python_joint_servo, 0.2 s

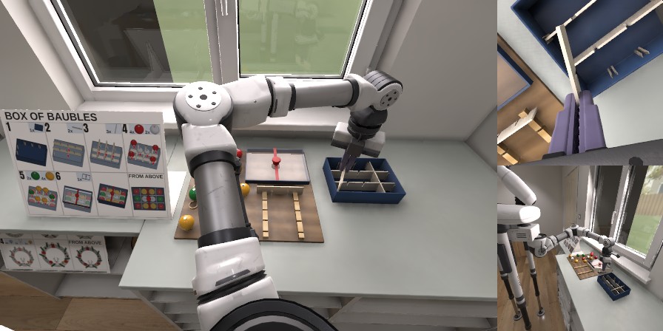R joints -37 108 91 99 72 87 -51, 739 -117 123, 0 0 -100, -17 -99 0, 2. Torso joints 547. Base. Head 16 45. Camera 248 22 561, 68 20 -71, 28 -96 0
arm.servo_j([-0.653, 1.883, 1.585, 1.722, 1.262, 1.511, -0.890])
arm.gripper.move(0.002)
torso.move(0.547)
base.move(0.000, 0.000, 0.000)
head.move(0.280, 0.785)

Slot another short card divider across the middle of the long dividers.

arm.servo_j([-0.582, 1.885, 1.608, 1.650, 1.268, 1.509, -1.041])
arm.gripper.move(0.004)
